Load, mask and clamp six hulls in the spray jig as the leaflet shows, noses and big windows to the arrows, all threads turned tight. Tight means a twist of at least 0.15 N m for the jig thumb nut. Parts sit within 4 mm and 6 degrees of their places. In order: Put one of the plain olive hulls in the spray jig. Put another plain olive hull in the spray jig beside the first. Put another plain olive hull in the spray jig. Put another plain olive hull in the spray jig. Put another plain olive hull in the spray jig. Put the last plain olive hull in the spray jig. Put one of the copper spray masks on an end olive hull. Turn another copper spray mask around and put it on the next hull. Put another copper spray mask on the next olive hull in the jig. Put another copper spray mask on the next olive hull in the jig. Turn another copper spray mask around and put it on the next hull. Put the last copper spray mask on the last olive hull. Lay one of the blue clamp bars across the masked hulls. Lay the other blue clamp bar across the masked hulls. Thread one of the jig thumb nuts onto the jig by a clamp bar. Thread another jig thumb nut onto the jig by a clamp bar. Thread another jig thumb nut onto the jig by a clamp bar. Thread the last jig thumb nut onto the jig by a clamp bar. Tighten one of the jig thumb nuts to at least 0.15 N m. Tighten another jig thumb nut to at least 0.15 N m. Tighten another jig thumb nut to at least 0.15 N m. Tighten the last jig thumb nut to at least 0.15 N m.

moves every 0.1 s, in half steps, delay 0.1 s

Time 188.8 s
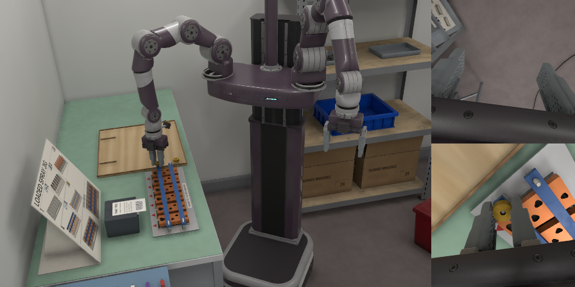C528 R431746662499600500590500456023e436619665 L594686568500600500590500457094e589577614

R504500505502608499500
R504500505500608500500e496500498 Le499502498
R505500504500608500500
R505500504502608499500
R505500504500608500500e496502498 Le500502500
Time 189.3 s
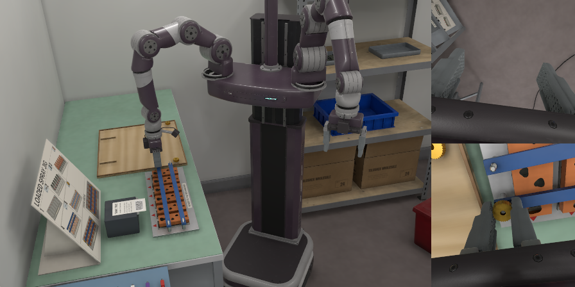C528 R431746662499600500507500400023e435619665 L594686568500600500590500457094e589577614

R504498502500608500500
R504498502502608499500
R504498502500606500500e497502500 Le500502500
R504498502500608500500
R504498502500608500500
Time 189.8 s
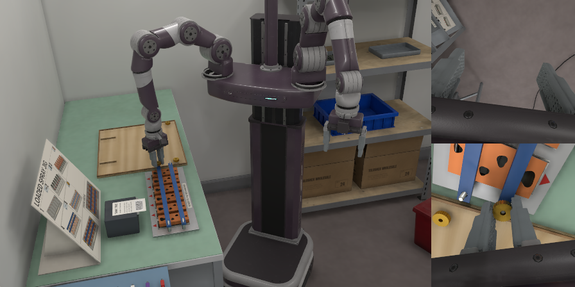C528 R431746662500600500418500443023e435619664 L594686568500600500590500457094e589578614

R503498500500608500500e497500500 Le500502500
R503498500500608500500
R503498500500608500500
R503498500500608500500
R503498500500600500500
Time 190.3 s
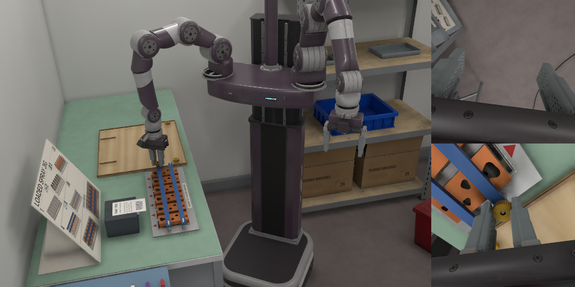C528 R432746662500600500409500541023e435619664 L594686568500600500590500457094e589578614

R501498502500562500500
hold
hold
hold
R501498502500500500510
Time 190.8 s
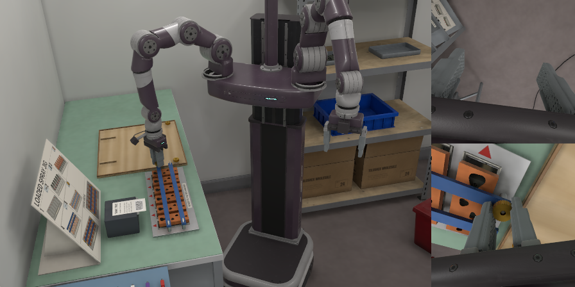C528 R432746662500600500431500572023e435619665 L594686568500600500590500457094e589578614

hold
hold
hold
R500492500
R501482502
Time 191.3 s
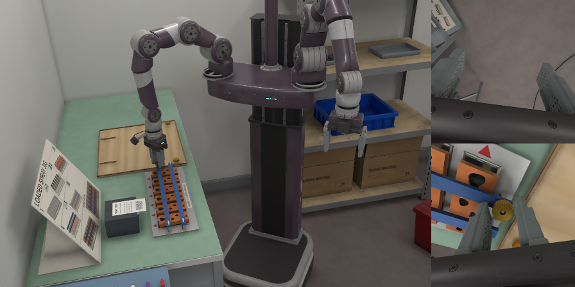C528 R432746662500600500431500572033e435619665 L594686568500600500590500457094e589578614

R501474502
R502468503500498500500
R502462513500488500500
R501454532500472500500
R501460556500450500500
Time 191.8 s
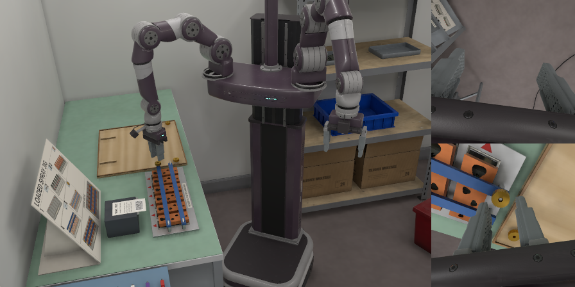C528 R432737664500600500426500567033e437612666 L594686568500600500590500457094e589578614

R503478582500428500500
R502492598502412499500
R502498605502404499500
R501498608500402500500
R501500608500402500500
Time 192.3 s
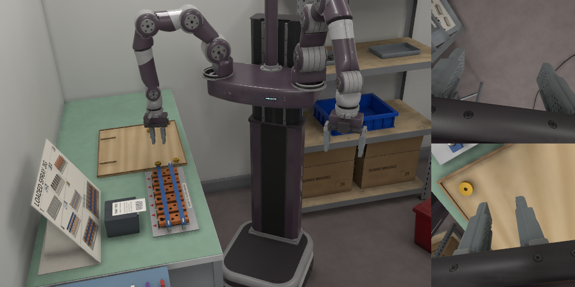C528 R432733692500600499401500488033e435606693 L594686568500600500590500457094e589578614

R503500606500402500500
R503500606500400500500
R501500608500400500500
R499500607501402502500
R499498607501402502500
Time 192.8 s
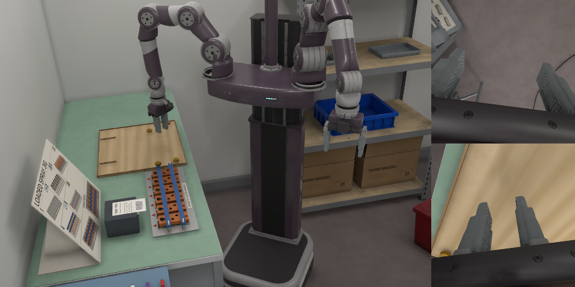C528 R432733718500600499444499417033e436606715 L594686568500600500590500457094e589578614

R495496610503402500500
R497498611503402500500
R497498608503404500500
R497500608502406499500e522506571
R495500610502404499500e538514556 Le502496496
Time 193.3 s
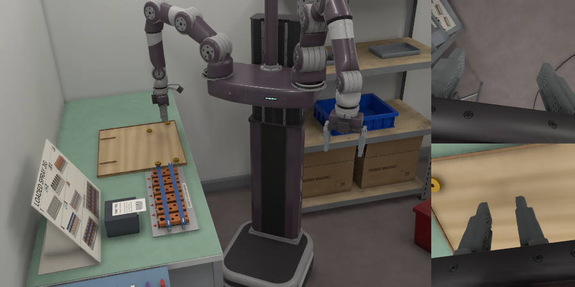C528 R432733747500600500531500405033e439607740 L594686568500600500590500457094e589578614

R495498620498390501500e546518560
R495508622497386502500e541530564
R501528600498406501500e526544553
R502550560501444502500
R498558528503472500500
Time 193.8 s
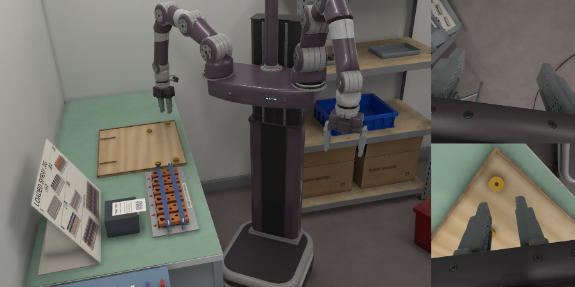C528 R432739774500600499592499460033e448617757 L594686568500600500590500457094e589578614

R500546510
R502528499
R500512497
hold
hold
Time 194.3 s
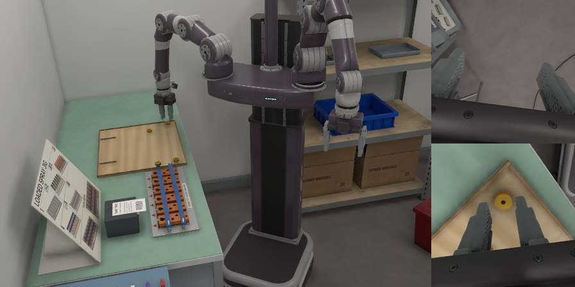C528 R432746775500600500593500464033e447624758 L594686568500600500590500457094e589578614

hold
hold
R502498499
R503498498
R502498496
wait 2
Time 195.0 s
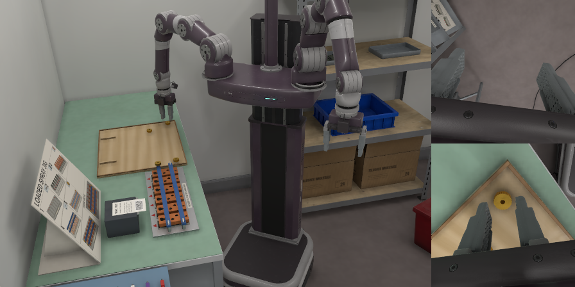C528 R432746775500600500593500464033e447624758 L594686568500600500590500457094e589578614

hold
R500508500
R501518502
R501522502
R500522500
R502522499
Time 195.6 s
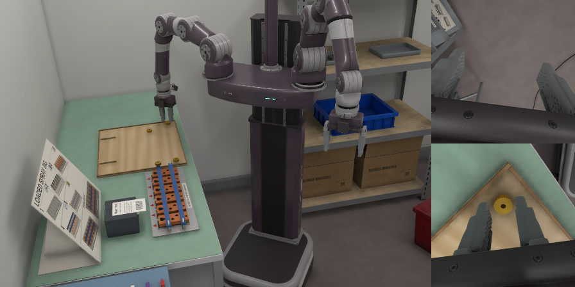C528 R432750775500600500593500464033e447627758 L594686568500600500590500457094e589578614

R502518499
hold
R500500500
hold
hold
R502498499500500500483
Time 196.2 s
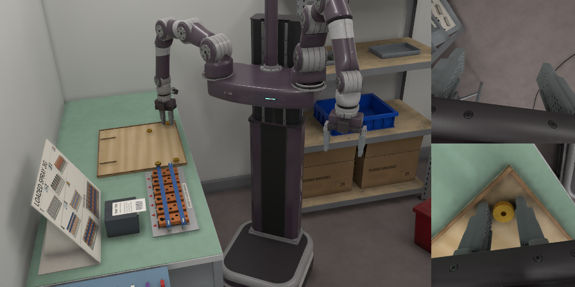C528 R432754775500600500593500464033e446631759 L594686568500600500590500457094e589578614

hold
hold
hold
R500492500
R500482500500500500490
R500472497
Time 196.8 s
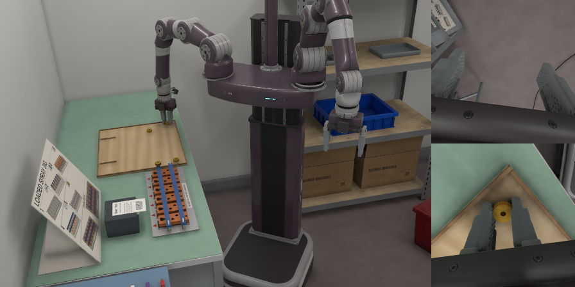C528 R432753775500600500593500464023e446630759 L594686568500600500590500457094e589578614

R500464497
R502460496500498500500
R502454496500496500500
R503444483500490500500
R505436462498478501500
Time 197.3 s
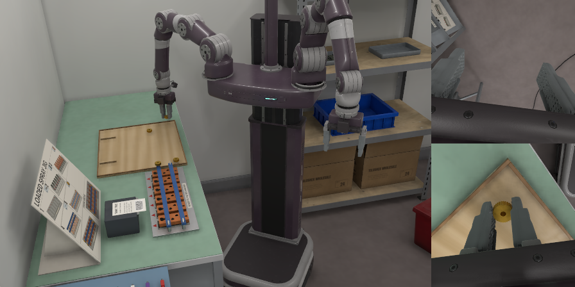C528 R432744775500600500594500465023e447621757 L594686568500600500590500457094e589578614

R507444435497462500500
R509464407499446498500
R512482390500436500500
R513492382498432501500
R515498381497430500500e457490437 Le500502500
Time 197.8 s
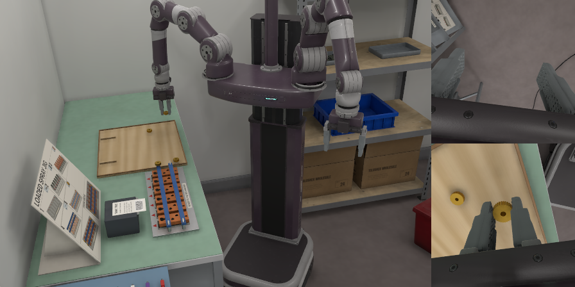C528 R434732752500600501599500511023e442606742 L594686568500600500590500457094e589578614

R515500381499428498500e454496430
R515500381500428500500e456500416
R515500381498430501500e462504407
R513498382497430500500e467504396
R516498382497430500500e473506384
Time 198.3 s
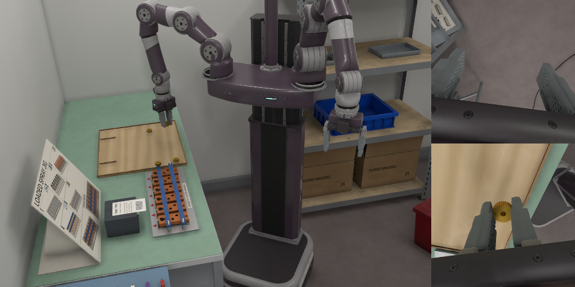C528 R437732719500600501570499571023e431605717 L594686568500600500590500457094e589578614

R516500382497430500500e483506374
R513500382497428500500e497504366
R512500383497428500500e511502366
R513498385497430500500e525500368
R513500392497434500500e533500382
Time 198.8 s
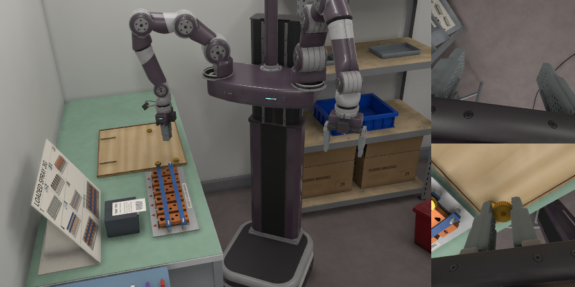C528 R441732689500600501517499599023e430606687 L594686568500600500590500457094e589578614

R511504403496440501500
R509516424496454501500
R505534452497470500500
R501542474499484498500
R500536490500494500500
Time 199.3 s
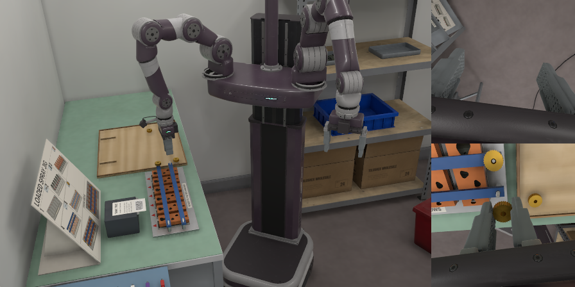C528 R444735665500600500469500595023e438609662 L594686568500600500590500457094e589577614

R500522500
R502508503498500501500
R501500502
hold
hold
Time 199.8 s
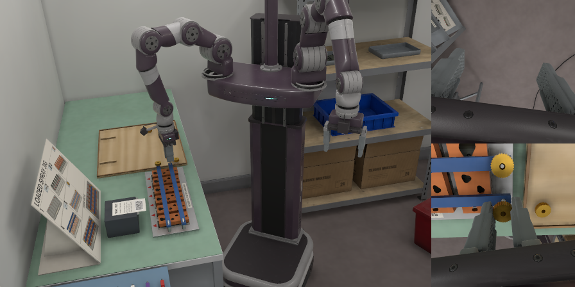C528 R444741664500600500466500594023e437615660 L594686568500600500590500457094e589577614

hold
hold
R500498503
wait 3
R501504502
R502510503
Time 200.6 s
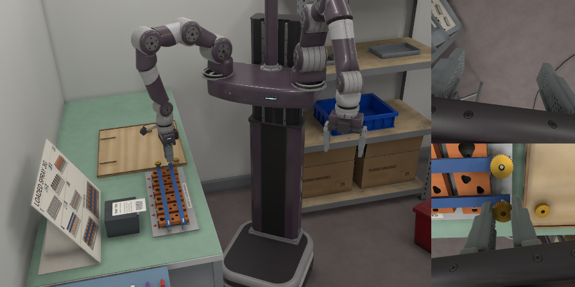C528 R443741664500600500466500594023e437615660 L594686568500600500590500457094e589578614

R502514503
R501514502
R501512502
R501510502
hold
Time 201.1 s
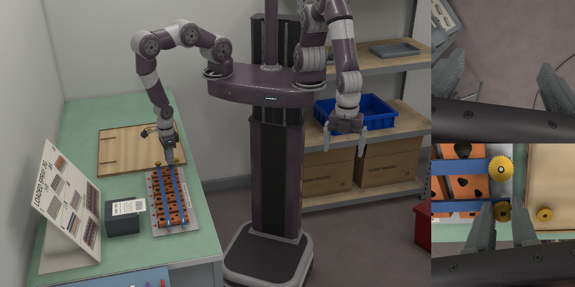C528 R444745664500600500466500594023e436619660 L594686568500600500590500457094e589578614

hold
hold
R500498503500546500500
R500498503500592500500
R500498503500606500500
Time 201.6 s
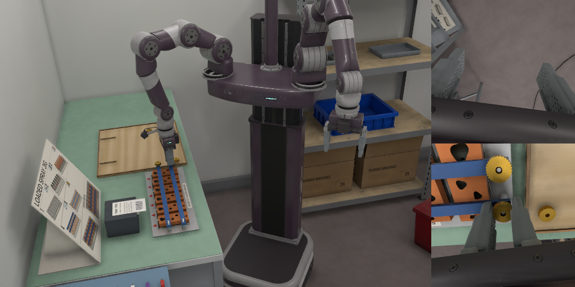C528 R444746664500600500480500598023e436619660 L594686568500600500590500457094e589578614

R501498504501608502500
R501498504503610500500
R501498504502610499500
R501498504500608500500
R502498503502608499500
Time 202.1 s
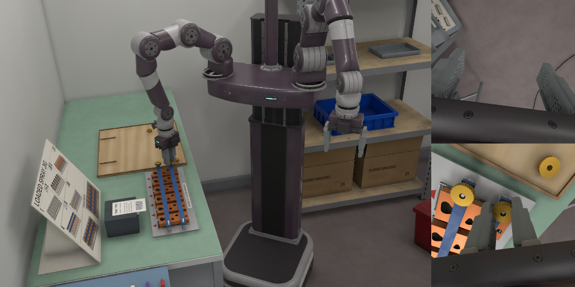C528 R444746665500600500574500568023e436619660 L594686568500600500590500457094e589577614

R502498503502610499500
R502498503502610499500
R502498503502608499500
R502498503503608500500
R502498503500608500500
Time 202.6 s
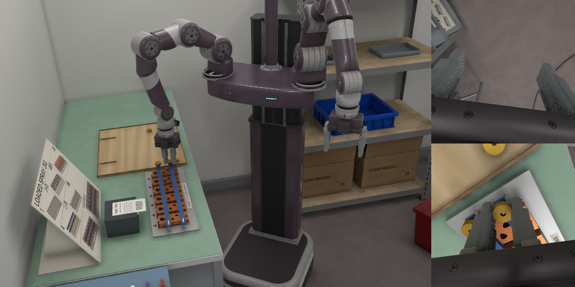C528 R444746665500600500596500471023e436619660 L594686568500600500590500457094e589577614

R504498502500608500500
R504498502502608499500
R504498502502608499500
R504498502500608500500
R504498502500608500500
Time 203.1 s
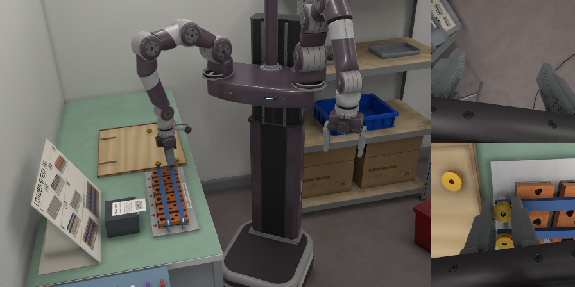C528 R444746664500600500513500401023e437619660 L594686568500600500590500457094e589577614

R503498500502608499500
R503498500500608500500e495502494 Le500502500
R503498500500608500500
R501498502500608500500
R501498502500606500500
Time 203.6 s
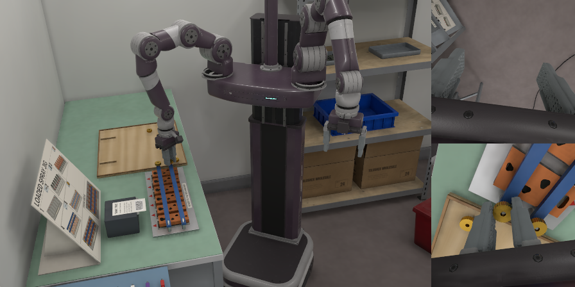C528 R444746664500600500421500438023e436620660 L594686568500600500590500457094e589578614

R501498502502608499500
R501498502502608499500
R501498502501608502500
R501498502501608502500
R501498502500600500500
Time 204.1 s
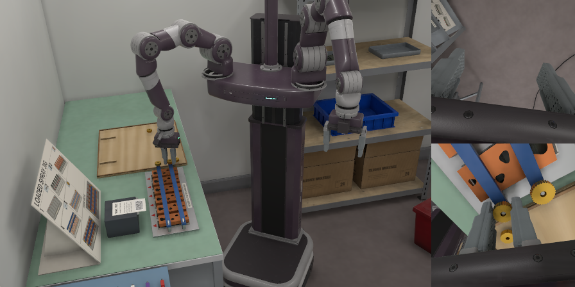C528 R444746664500600500403500526023e436620660 L594686568500600500590500457094e589578614

R501498502500562500500
R501498502500522500500
hold
hold
R501498502500500500510
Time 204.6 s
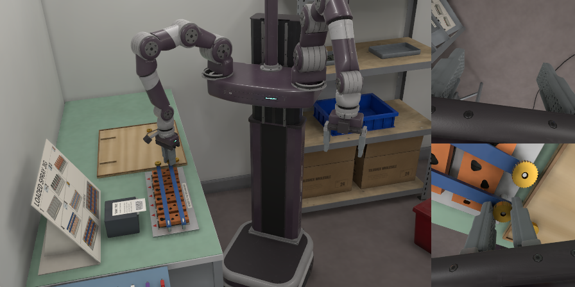C528 R444746664500600500427500568023e436620660 L594686568500600500590500457094e589578614

hold
hold
hold
R500496500
R500488500
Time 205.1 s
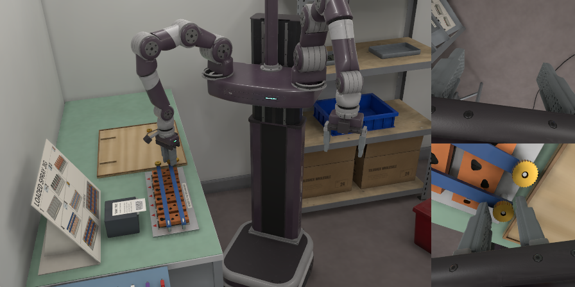C528 R444746664500600500427500569033e436619660 L594686568500600500590500457094e589578614

R501478502
R501470504500498500500
R499464508500494500500
R494458522500480500500
R487454539500460500500
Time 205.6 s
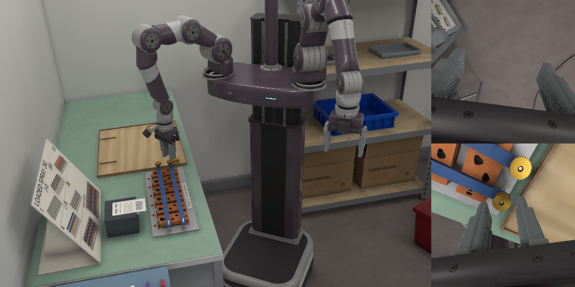C528 R443738665500600500424500565033e437613661 L594686568500600500590500457094e589578614

R480468564500436500500
R472488584500416500500
R468498595500406500500
R467498598500404500500
R467500598502402499500
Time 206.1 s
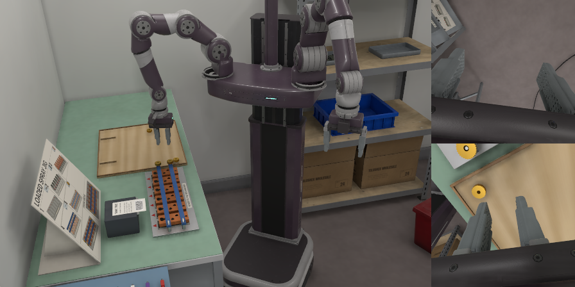C528 R436733686500600499400500500033e431606683 L594686568500600500590500457094e589578614

R467500598501402502500
R467500598501402502500
R467500598501402502500
R467500598500402500500
R466500596502404499500
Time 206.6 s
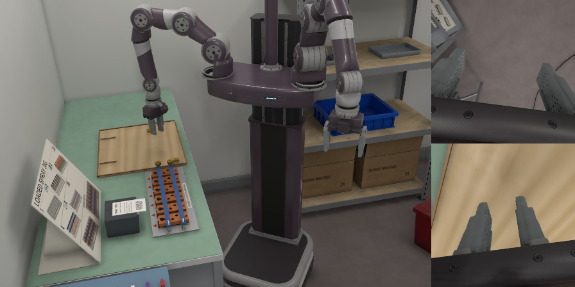C528 R427733713500600499441499419033e430606711 L594686568500600500590500457094e589578614

R469500587503412500500
R469498577501424502500e513506552
R466496576500426500500e517508547
R465498585498416501500e516512553
R471502593500408500500
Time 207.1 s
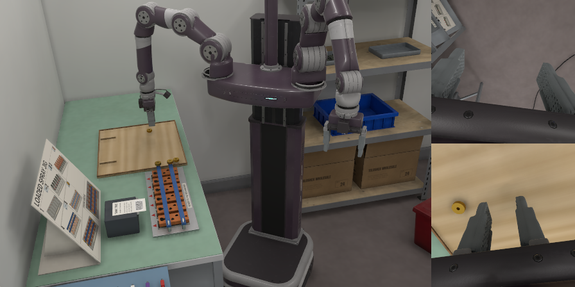C528 R418733736500600499518499402033e433608728 L594686568500600500590500457094e589578614

R470510591501408502500
R473524579501420502500
R483546555501446502500
R492558530501470502500
R497550512503486500500
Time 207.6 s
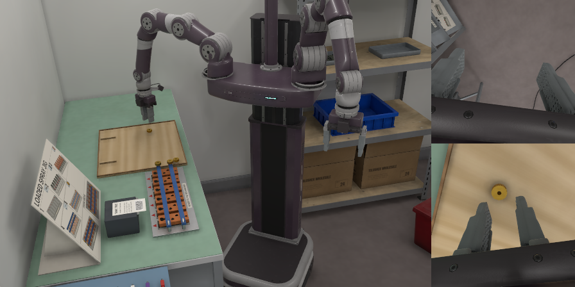C528 R411740756500600499576499435033e435617741 L594686568500600500590500457094e589578614

R498532501
R500514497
hold
hold
hold
hold
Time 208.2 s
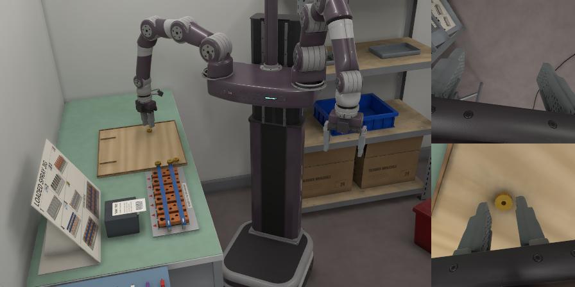C528 R411746757500600500578500438033e433625742 L594686568500600500590500457094e589578614

hold
R503498498
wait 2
R500508500
R499518498
R499522498
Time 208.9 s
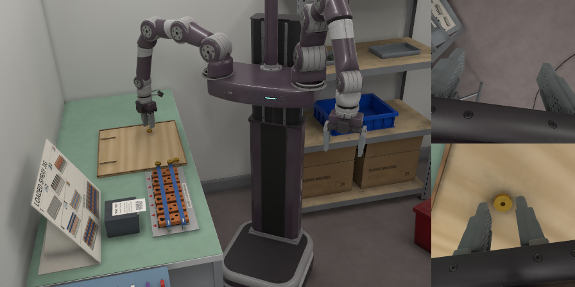C528 R411748757500600500578500438033e433627742 L594686568500600500590500457094e589578614

R502524499
R500522500
R502518499
R500508500
hold
